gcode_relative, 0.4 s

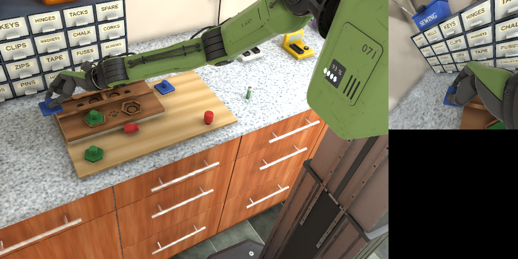R 554 -548 1029, 79 16 -59, 16 -99 -4, 7, tips 15 32 124, 15 64 125, 6 45 62, -10 43 55. Base. Camera 552 293 1722, -35 -61 -71, -90 42 8

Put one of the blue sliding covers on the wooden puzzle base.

G91 G1 X-5.2 Y-5.6 Z-1.3 A0.0 B0.0 C0.0 S0.0
M100 (base) 0.1 0.0 0.0
